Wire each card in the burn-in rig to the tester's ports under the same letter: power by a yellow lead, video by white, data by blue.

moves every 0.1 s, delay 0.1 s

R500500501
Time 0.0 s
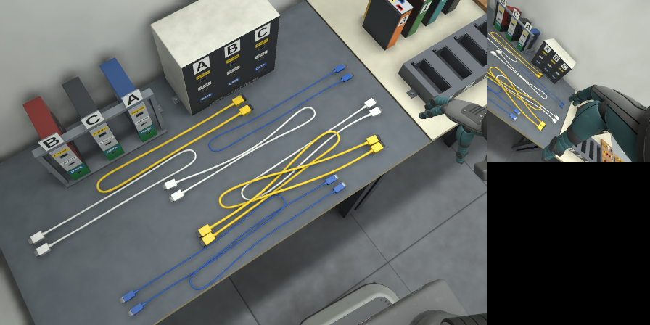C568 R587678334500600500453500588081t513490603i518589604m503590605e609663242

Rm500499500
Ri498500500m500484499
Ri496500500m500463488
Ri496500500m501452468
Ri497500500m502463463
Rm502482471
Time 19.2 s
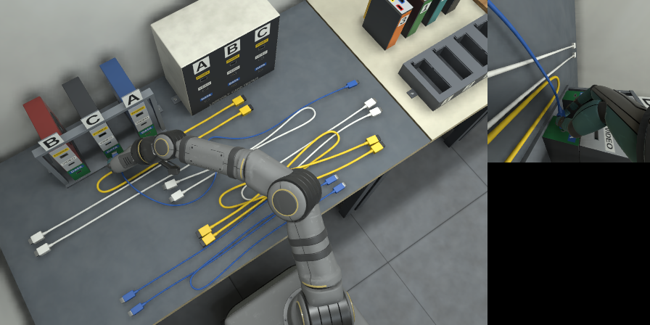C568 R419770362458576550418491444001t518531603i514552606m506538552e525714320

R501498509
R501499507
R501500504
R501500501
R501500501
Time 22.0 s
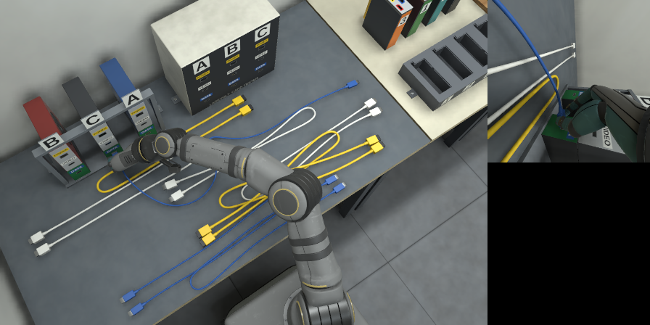C568 R420769362458576549418491443001t518532603i514553607m506538552e526714320

R501504511
R501505511
hold
R501502511
R501500511
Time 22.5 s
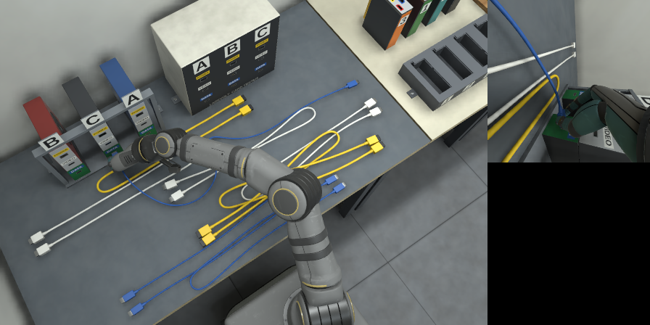C568 R419769363458576549418491443001t518532603i514553607m506538552e526714320

R501498511
hold
R501501510
R501504510
R501506510
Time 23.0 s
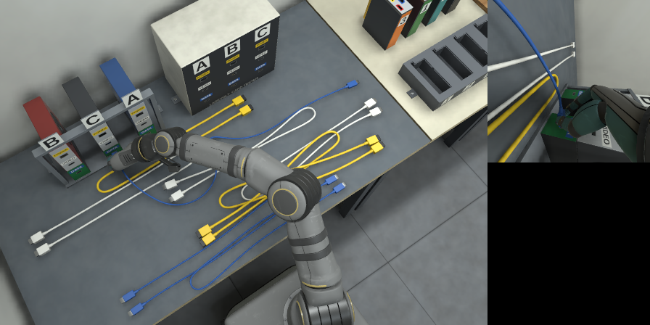C568 R419769363458576549418491444001t518532603i514553607m506538552e526714320

hold
R501504510
R502501510
R502500510
R502499509
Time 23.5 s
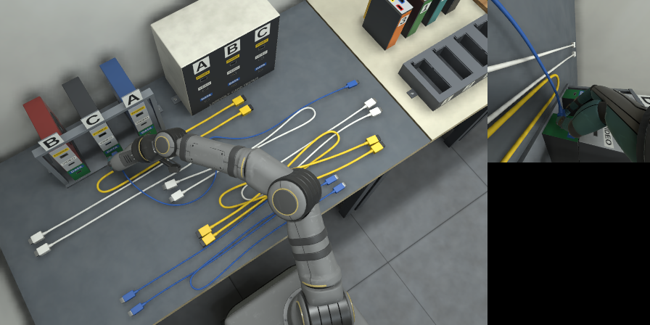C568 R419769363458576550418491443001t518532603i514553607m506538552e526715320

R502499506
R501500503
R501500500
R501500500
hold
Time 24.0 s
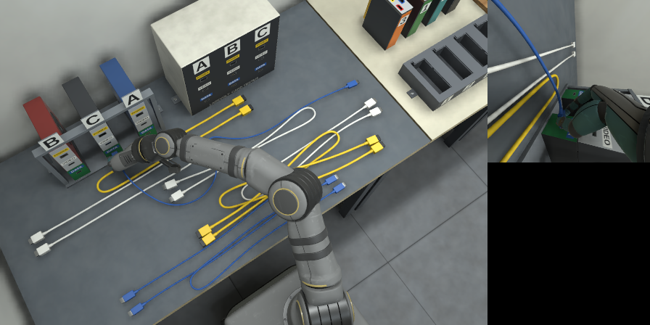C568 R420769363458576550418491444001t517532603i513553607m506538552e526714320

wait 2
Rt500516493i503479492
Rt501500500i500499500
Rt500499500i500501500
Rt500499500i500501500
R500500501t500498500i500501500
Rt500497500i500502500
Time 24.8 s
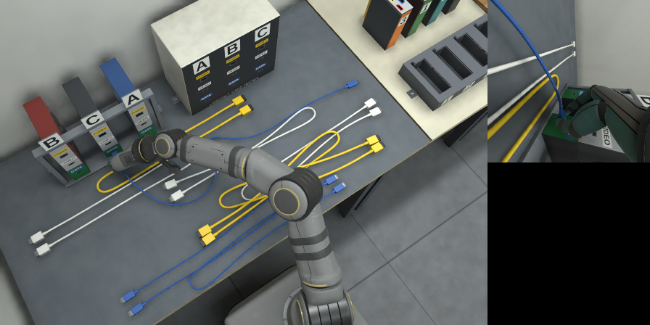C568 R420769363458576551417491445005t516529603i513556607m506538552e526713320

Rt498493501i500504499m500499504
Ri500503498m500499503
Rt497495501i500500499m500499507
Rm500499506
Ri500498500m500499506
hold
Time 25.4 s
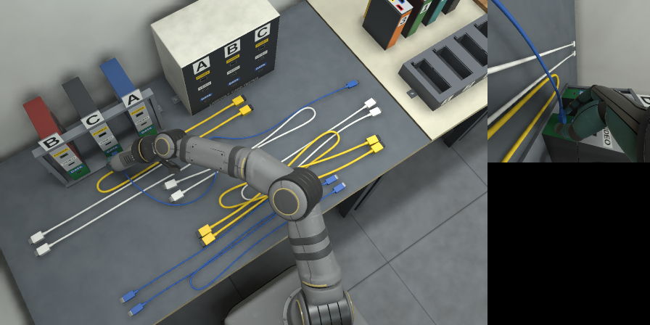C568 R420769363458576551417491445012t514523604i513558606m506537558e526713320

hold
Rm500501501
R501500498500500499500
R502500495501500498500
R502501491502500496500
R503502489503500495500
R503502489503500494500t499505500i500494500
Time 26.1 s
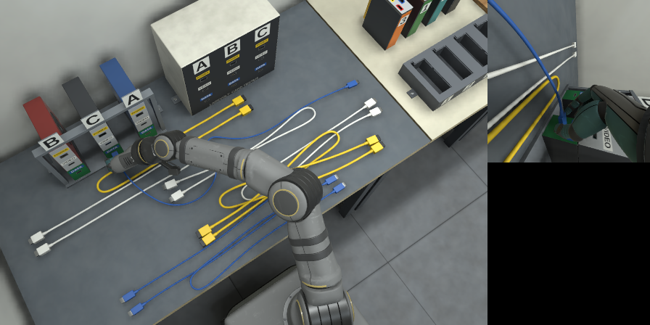C568 R420769361460576551417493445012t513522604i513557606m506537562e526712319

R503502491
R502500494501500497500i500494500
Rt500504500i501494500
Rt500504500i501494500
Rt500504500i501494500
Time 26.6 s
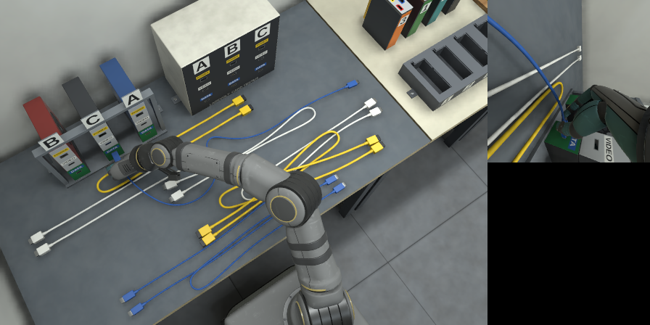C568 R421770358464577553417500445004t513527604i513550606m506537562e525709315

Rt500505500i501494499
Rt500505500
R500500501t501504499i501494498
Rt501512495i502487495m500500498
Rt502519492i503480491m500500497
Rt502520492i504479491
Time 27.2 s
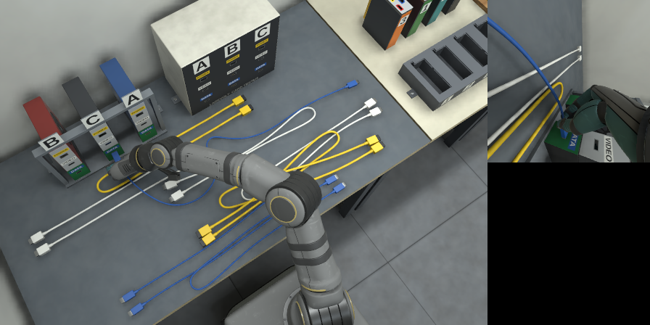C568 R421770358464577553417500445000t513531605i514545606m506537562e524709315

R500499502m500500497
R500500504t502517494i503483493m500500497
R500500507t502515494i503485493
R500500509t501518493i503483492m500500497
R500500511t502520492i504481491
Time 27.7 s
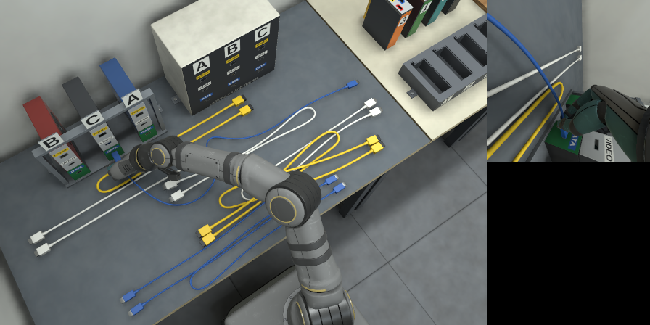C568 R421770358464577553417500444000t513531605i514543605m506537557e524709316

R499500510t502521492m500500498
Rm500500498
R499500508i504480491m500500498
R500499506
R500499502
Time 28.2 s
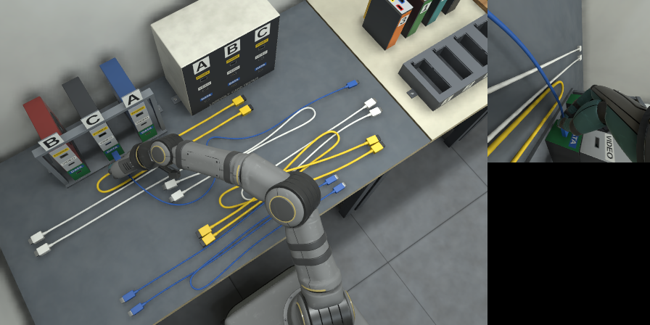C568 R421770359464577552417500444000t514532604i514543606m506537554e524710316

R501499501
R501499501
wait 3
R500499502
Rm500501499
Rt501513495i503487495m500500502
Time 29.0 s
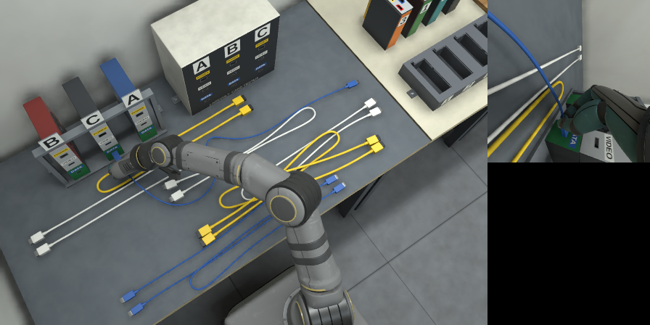C568 R421770359464577553417500444000t513531605i514543606m506537553e525709316

Rt500500499i500502499m500500505
Rt499491500i498513500m500498507
Rt498489500i494517500m500499507
Rt499488500i496515499
Rt499495500i497506499m500501503
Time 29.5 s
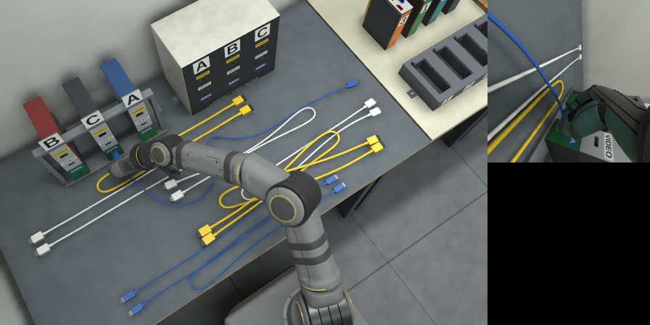C568 R421770359464577553417500445009t513524604i514555606m506536560e524709316

Ri499501500
Rt500501500
R501499499i500499500
Ri500499500
R502496496
R504492494
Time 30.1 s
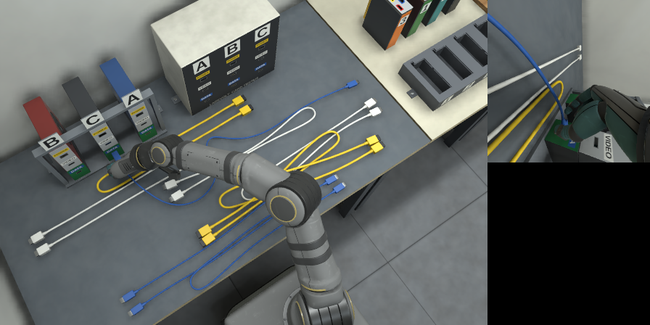C568 R421770359464577553417500445014t513521604i513558605m506537562e525709316

R508485488
R512479484
R514475480
R515474479
R513478482
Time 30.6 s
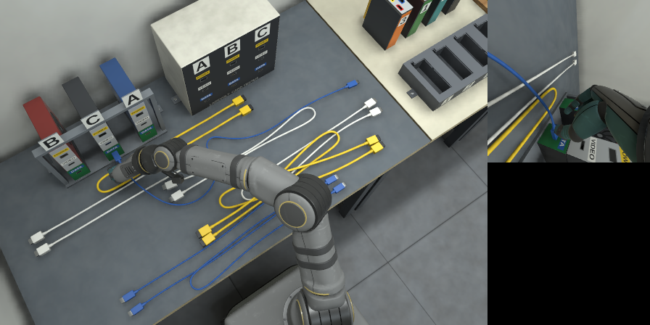C568 R425763353464577553417500445014t513521604i513558605m506537562e528703312

R510484486
R506491492
hold
hold
hold
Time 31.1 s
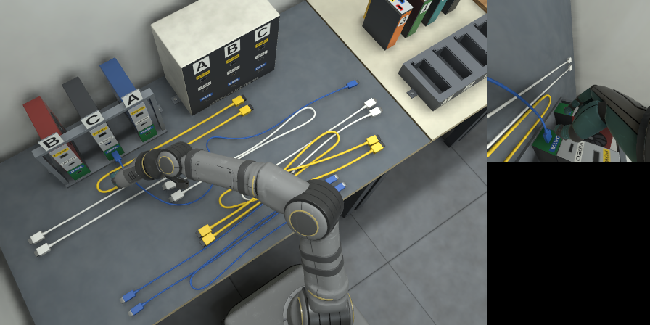C568 R428758349464577553417500445014t513521604i513558605m506537562e532698307

hold
B500495500
B500485500
B500473500
B500462500
B500453500
B500445500
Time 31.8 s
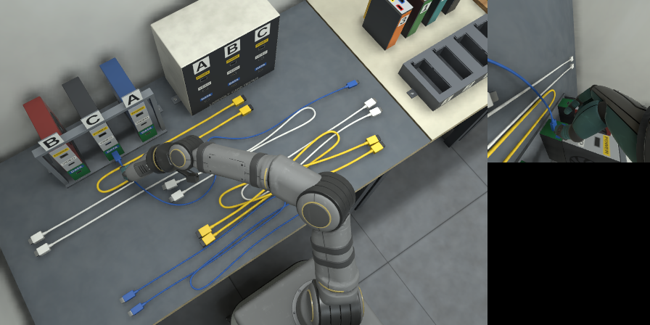C568 R435758354464577553417500445014t513521604i513558605m506537562e540698312

B500438500
B500433500
B500429500
B500427500
B500427500
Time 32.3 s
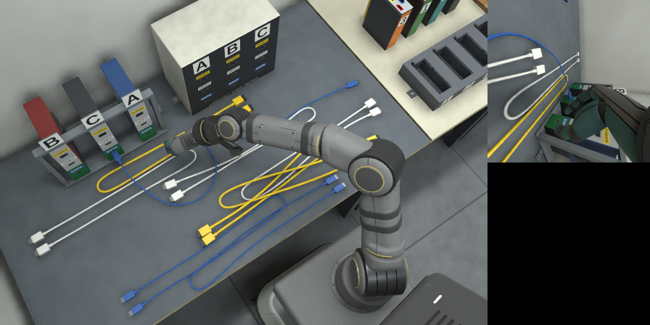C568 R461758371464577553417500445014t513521604i513558605m506537562e566698330

B500429499
B500432499
B500438500
B500445500
B500454500
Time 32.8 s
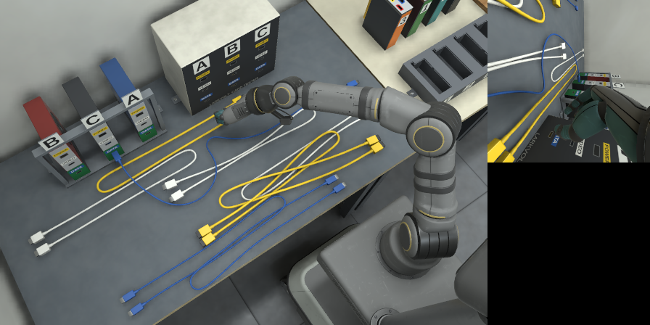C568 R493758393464577553417499445014t513521604i513558605m506537562e599698352

B500463500
B500473500
B500485500
hold
hold
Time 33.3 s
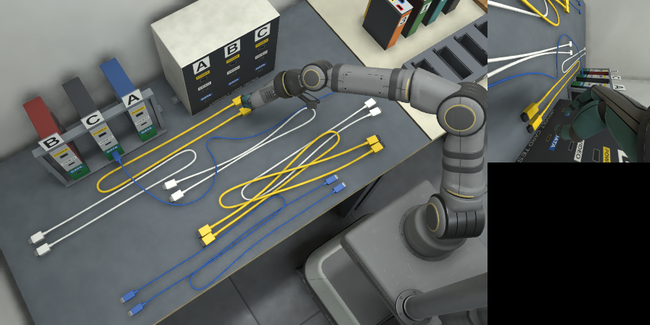C568 R505758401464577553417499445014t513521604i513558605m506537562e609698359

hold
hold
hold
hold
R505500502
R510500503500502500500
